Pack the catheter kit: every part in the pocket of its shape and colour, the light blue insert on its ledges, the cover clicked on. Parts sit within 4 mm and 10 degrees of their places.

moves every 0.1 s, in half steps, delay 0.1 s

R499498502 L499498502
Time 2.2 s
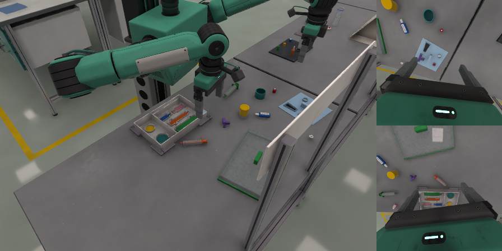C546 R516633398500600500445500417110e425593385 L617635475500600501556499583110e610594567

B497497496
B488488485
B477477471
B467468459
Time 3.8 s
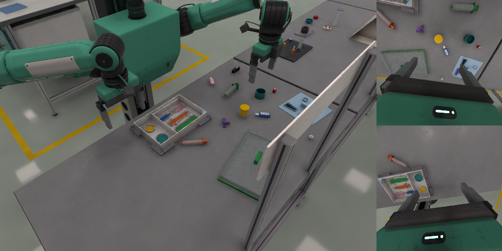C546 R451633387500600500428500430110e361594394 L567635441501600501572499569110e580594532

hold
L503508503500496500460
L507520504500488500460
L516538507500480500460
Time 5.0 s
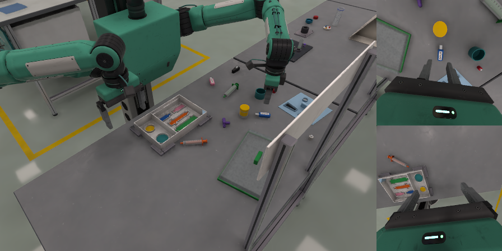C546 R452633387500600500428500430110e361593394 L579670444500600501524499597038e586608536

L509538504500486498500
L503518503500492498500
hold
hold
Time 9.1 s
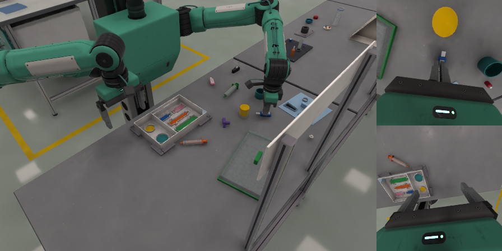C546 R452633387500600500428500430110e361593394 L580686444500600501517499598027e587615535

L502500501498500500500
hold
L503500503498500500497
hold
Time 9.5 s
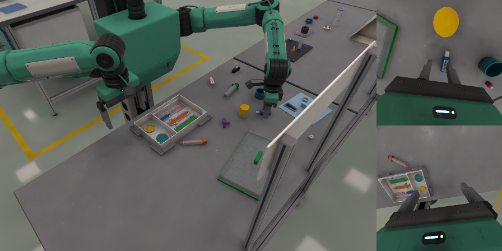C546 R452633387500600500428500430110e361593394 L580686444500600500517500598035e587615536

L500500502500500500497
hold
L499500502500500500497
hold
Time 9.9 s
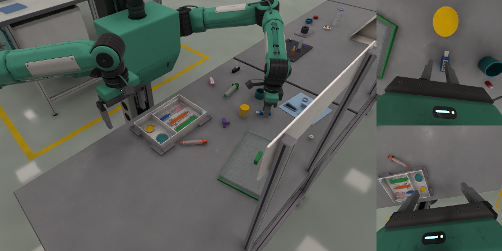C546 R452633387500600500428500430110e361593394 L580686444500600500517500598029e587615536

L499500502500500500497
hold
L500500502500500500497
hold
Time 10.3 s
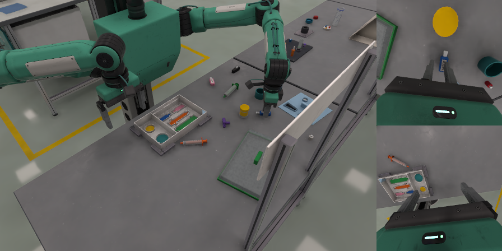C546 R452633387500600500428500430110e361593394 L580686444500600501517499598023e587615536

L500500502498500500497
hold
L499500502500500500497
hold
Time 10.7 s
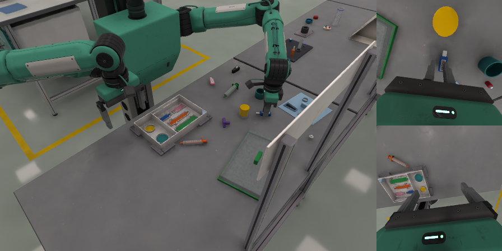C546 R452633387500600500428500430110e361593394 L580686444500600500517500598017e588615536

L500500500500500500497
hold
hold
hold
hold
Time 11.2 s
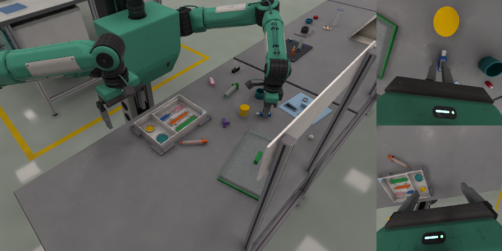C546 R452633387500600500428500430110e361593394 L580686444500600500517500598014e587615536

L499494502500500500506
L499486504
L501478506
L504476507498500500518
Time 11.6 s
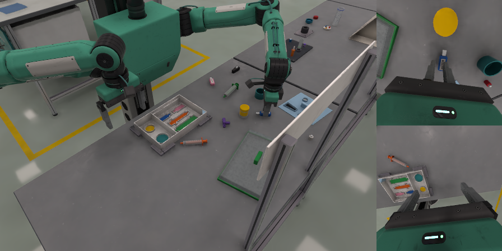C546 R452633387500600500428500430110e361593394 L580684444500600501517499598020e587615536

L504482509
L504488509500500500500
hold
L500496502
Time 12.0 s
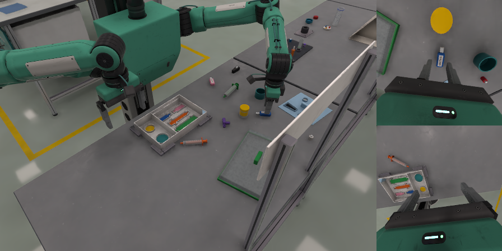C546 R452633387500600500428500430110e361593394 L581681446500600500517500598038e588614538

hold
hold
L499504506500494500500
L498512509500492500500
L499520506500494500500
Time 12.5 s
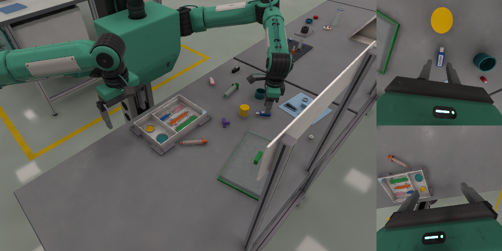C546 R452633387500600500428500430110e361593394 L581681446500600500516500599038e588614538

L499524502
L499522502
L499514502500500498497
L500508502
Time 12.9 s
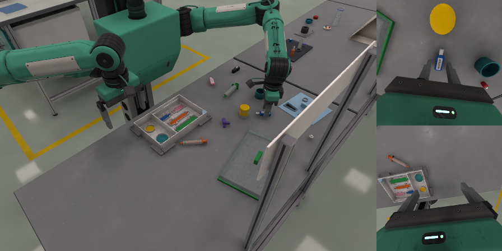C546 R452633387500600500428500430110e361593394 L581686447500600501513499599038e588616538

L500506502500500500497e498500492
L500504502
L500500502500500500497
hold
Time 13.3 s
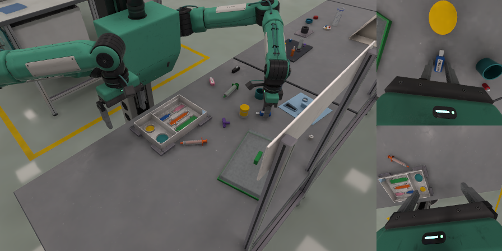C546 R452633387500600500428500430110e361594394 L581688447501600501513499599032e588616538

L499498502500500500497
hold
L498500500500500500497
hold
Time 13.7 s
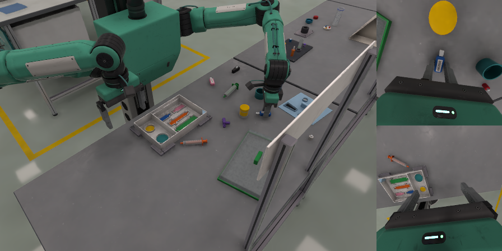C546 R452633387500600500428500430110e361593394 L581688447501600501513499599026e588616538

L500498502498500500497
hold
L501498504500500500497
hold
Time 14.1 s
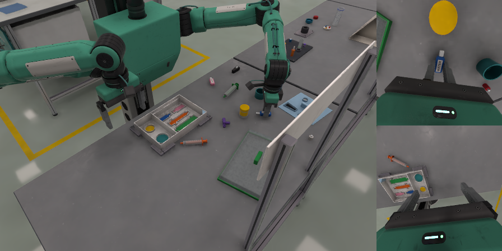C546 R452633387500600500428500430110e361593394 L581688446500600500513500599021e588616538

hold
hold
L499488502
L499476502
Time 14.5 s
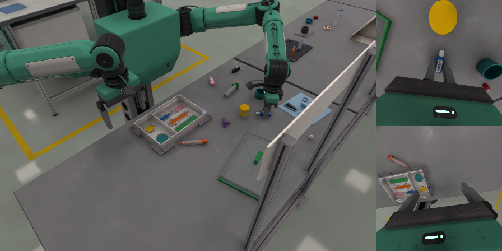C546 R452633387500600500428500430110e361593394 L581688447500600501513499599020e588616538

L499458502
L499444502500502500500
L488438501500508500500e493472497
L473440500500516500500e491468496
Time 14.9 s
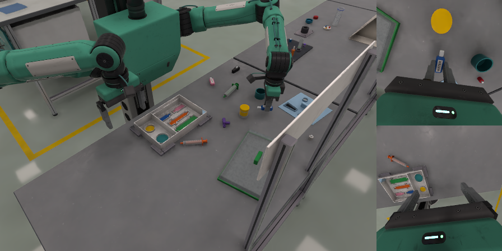C546 R452633387500600500428500430110e361593394 L580677446500600500515499599020e587611539

L451454499500528500500
L430470500500540500500
L414484500500548500500
L405494500500554500500
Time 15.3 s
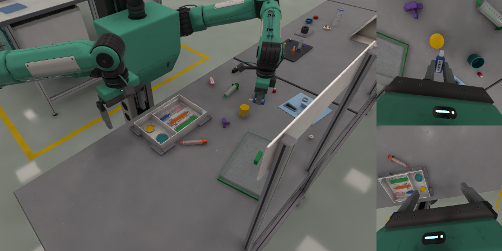C546 R452633387500600500428500430110e361593394 L566670446501600500542499591020e586607536

L401500499500558500500
L401500499500558500500e487494464
L399498499500558502500e484492459
L399498499500558502500e484498457
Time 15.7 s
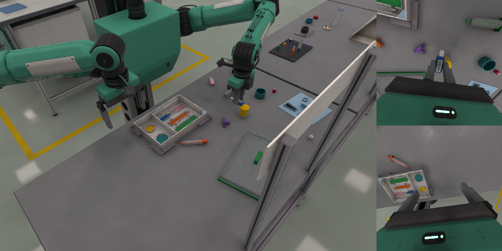C546 R452633387500600500428500430110e361593394 L547670445501600500573499568020e584607531

L401498499500558500500e480500451
L403498498500558500500e477500448
L401498499500558502500e475502446
L399500499500558502500e472504443
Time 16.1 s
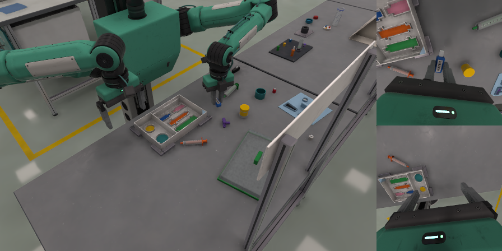C546 R452633387500600500428500430110e361593394 L523670444501600500597499525020e578605518

L401500499500556500500e467502440
L402498501500556500500e463502439
L402498501500558500500e459504438
L401500499500558502500e454506437
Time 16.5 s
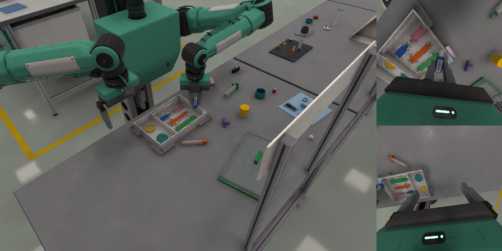C546 R452633387500600500428500430110e361593394 L501670444501600500598499481020e569605504

L401502499500558502500
L403504500498556500500
L412510500498552500500
L424514499500544502500
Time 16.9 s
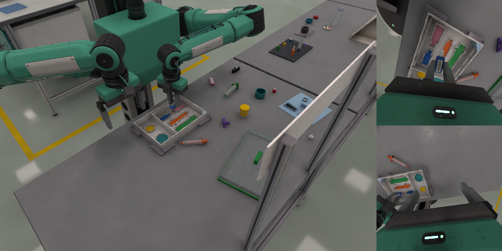C546 R452633387500600500428500430110e361593394 L480671443501600500582499442020e558607491

L444514499500532502500
L466510502500520500500
L484506504498510500500
hold
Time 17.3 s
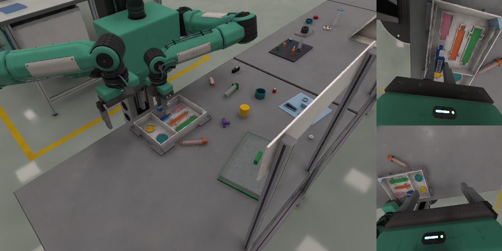C546 R452633387500600500428500430110e361593394 L472674442501600500571500429020e553610486

L500498502
hold
L500500502
L502510501
L502524501
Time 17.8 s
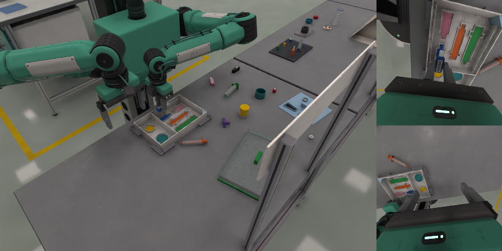C546 R452633387500600500428500430110e361593394 L471674442501600500570499429020e553611485

L502536501e499514494
L500544502
L500540502
L500532502
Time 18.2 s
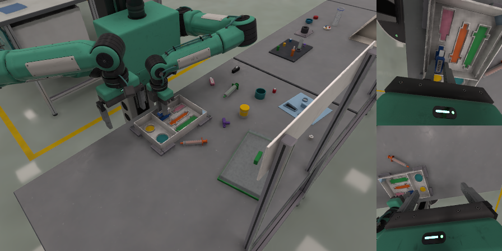C546 R452633387500600500428500430110e361593394 L472682442501600500570499429020e553613485

L499518502
L499512502
L500506502
L500502502500500498508
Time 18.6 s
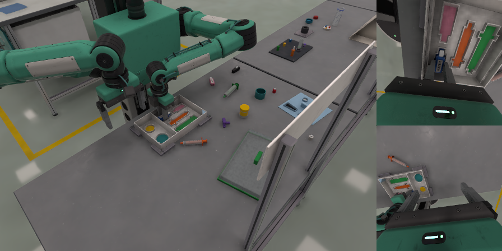C546 R452633387500600500428500430110e361593394 L472687442501600500570499429020e553616484

hold
hold
hold
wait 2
L500490502
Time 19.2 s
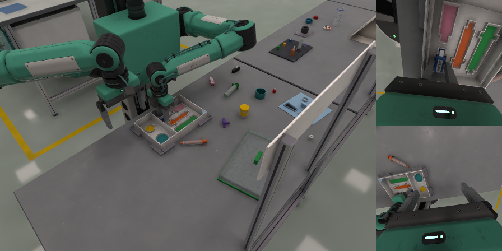C546 R452633387500600500428500430110e361593394 L472687442501600500570499429028e552616483

L500478502
L501462504
L499448504
L499440502
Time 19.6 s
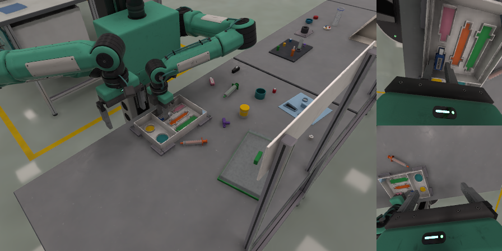C546 R452633387500600500428500430110e361593394 L472683442501600500570499429028e553614484

L503444503500500500509
L512458509e510476516
L522472515
L541486527500498500500
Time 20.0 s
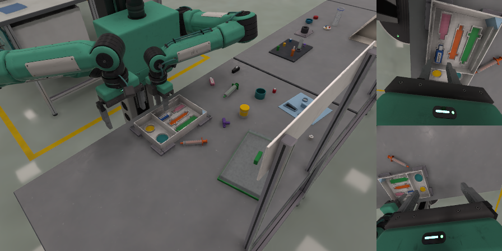C546 R452633387500600500428500430110e361593394 L473672443501600500570499429037e553608487

L560494537500496500500
L576498546500496500500
L584500552500496500500e567504575
L587500554500496500500e567504583
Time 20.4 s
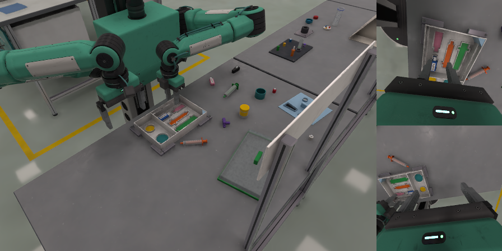C546 R452633387500600500428500430110e361593394 L485670450501600500572499430037e564608497

L587498554500496500500e564508588
L587498554e558512591
L587498554502496500500e553512594
L588498553e548516598
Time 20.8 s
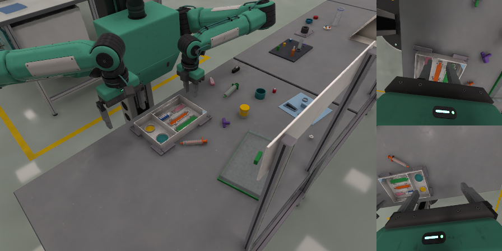C546 R452633387500600500428500430110e361593394 L506670462501600499574499433037e581610522

L586498552500496500500e540516600
L587500554500496500500e532516601
L587500554500496500500e527516605
L587502554500496500500
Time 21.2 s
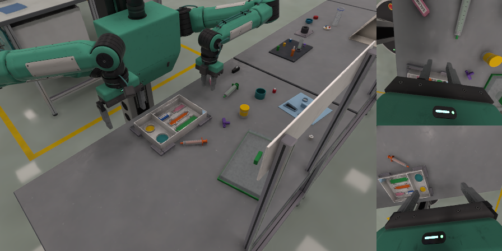C546 R452633387500600500428500430110e361593394 L526670474500600500576500435037e589613545

L586506552501496498500
L579514547501496498500
L565518540500496500500
L548516530
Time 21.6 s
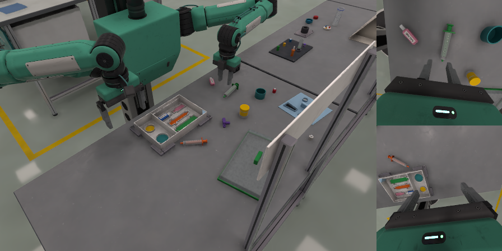C546 R452633387500600500428500430110e361593394 L543673484500600500578500437037e592619565

L531512519
L512508509
L503502503
hold
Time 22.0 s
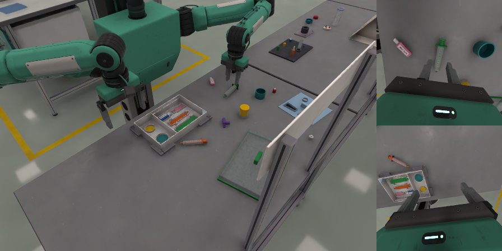C546 R452633387500600500428500430110e361593394 L549675488500600500578500438037e592621570

hold
L498510500
L496524501e501504494
L496538501
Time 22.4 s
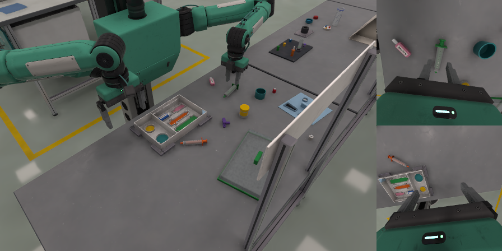C546 R452633387500600500428500430110e361593394 L549678487500600500578500438037e592622570

L499544502
L499542502
L500530502500500500497
L500518502500500500496
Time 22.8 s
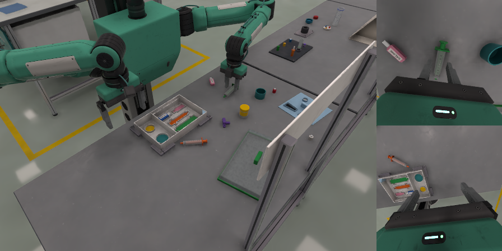C546 R452633387500600500428500430110e361593394 L549686488500600500578500438037e592625569

L498510500
L498504500500500500497
hold
L500498502500500500497
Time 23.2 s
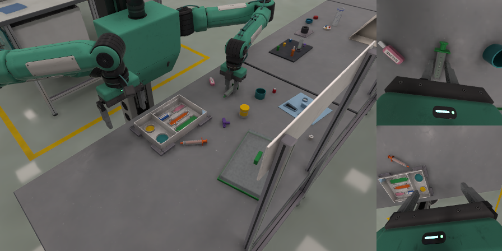C546 R452633387500600500428500430110e361593394 L549688487500600501578500438030e592626569

hold
L499500502500500500497
hold
L499500502500500500497
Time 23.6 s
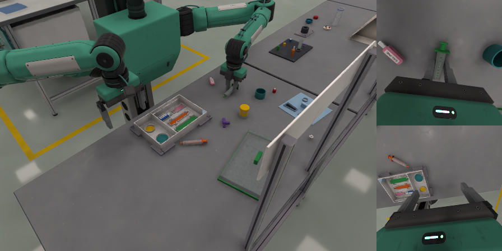C546 R452633387500600500428500430110e361593394 L549688488500600501578500438024e592626569

L500498502
L500498502500500500497
hold
hold
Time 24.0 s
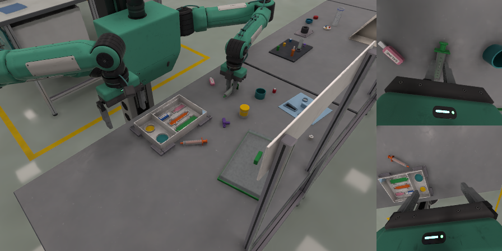C546 R452633387500600500428500430110e361593394 L549688488500600501578501438020e592626569

hold
L498488500
L498476500
L499460502
L498444500
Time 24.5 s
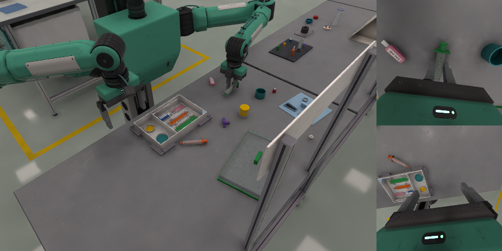C546 R452633387500600500428500430110e361593394 L549685487500600501578501438020e592626569

L492438494e495464487
L482440484e496462472
L466452469500502500500
L452468454500504500500
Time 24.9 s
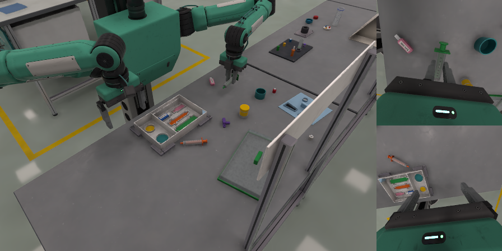C546 R452633387500600500428500430110e361594394 L546672485500600501578500438020e591619567

L441486442500504500500
L433496435500504500500
L431500434500504500500
L431500434498504500500e476486399
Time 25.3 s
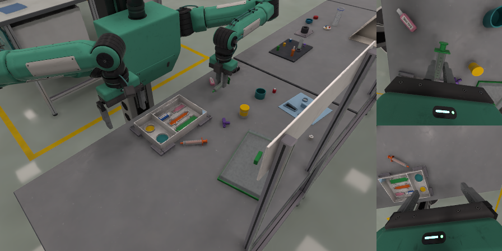C546 R452633387500600500428500430110e361594394 L533670471500600501576501435020e590615547

L431498434498504500500e471484404
L433498434498504500500e465492403
L433500434498506500500e462496408
L433500434e456496410
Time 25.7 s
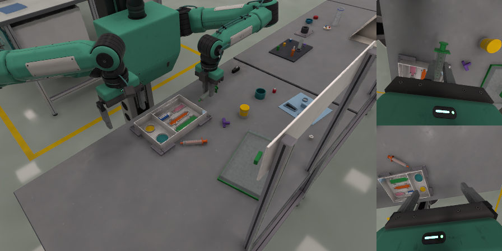C546 R452633387500600500428500430110e361593394 L518670456500600501574500433020e583612525

L433500434500504500500e453498412
L433504435500504500500e450502417
L439510442498504500500e450504427
L449514450498504500500
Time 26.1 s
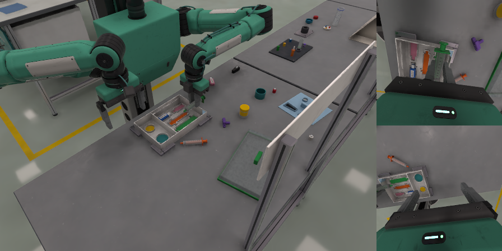C546 R452633387500600500428500430110e361593394 L504671441501600501572500430020e573611506

L465514465
L477512479498502500500
L488506491
hold
